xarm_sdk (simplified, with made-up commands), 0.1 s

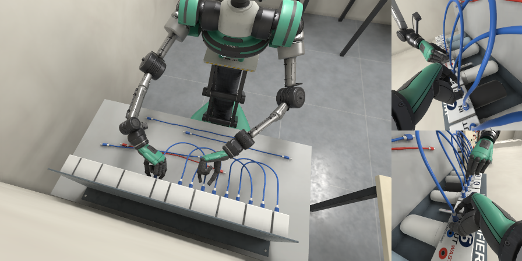R 729 -168 204, 71 4 -70, -7 100 -1, 18, tips 15 24 124, 15 70 125, 6 44 74, -10 40 66, -21 39 59. L 694 29 201, 92 -3 -38, 3 100 -1, 10, tips 15 -29 124, 15 -65 126, 7 -44 75, -10 -40 66, -21 -39 59. Base. Camera 890 66 1022, -43 -14 -89, -27 96 -2
right.set_servo_cartesian([729.5, -167.9, 204.1, -179.2, 45.5, -175.4])
right.set_gripper_position(162)
right.move_thumb(15.1, 23.8, 124.5)
right.move_index(15.4, 70.4, 125.2)
right.move_middle(6.1, 43.8, 74.1)
right.move_ring(-9.6, 40.2, 65.8)
right.move_little(-21.5, 38.8, 59.5)
left.set_servo_cartesian([694.1, 29.5, 200.6, -179.2, 67.5, 179.1])
left.set_gripper_position(92)
left.move_thumb(14.7, -28.8, 124.5)
left.move_index(15.5, -64.6, 125.8)
left.move_middle(6.6, -43.8, 74.5)
left.move_ring(-9.7, -40.4, 66.0)
left.move_little(-21.2, -38.7, 59.2)
base.move(0.0, 0.0, 0.0)

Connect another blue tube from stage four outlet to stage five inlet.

right.set_servo_cartesian([729.5, -168.0, 204.1, -179.2, 45.5, -175.4])
right.set_gripper_position(155)
right.move_thumb(15.3, 23.3, 124.7)
right.move_index(15.3, 70.1, 125.1)
right.move_middle(5.7, 43.3, 73.7)
right.move_ring(-9.6, 40.3, 65.9)
right.move_little(-21.7, 38.9, 59.3)
left.set_servo_cartesian([693.3, 28.3, 200.8, -179.2, 67.5, 179.0])
left.set_gripper_position(16)
left.move_thumb(14.7, -34.7, 124.5)
left.move_index(15.4, -58.3, 125.8)
left.move_middle(6.5, -44.2, 74.1)
left.move_ring(-9.8, -39.8, 65.9)
left.move_little(-21.1, -39.4, 58.4)
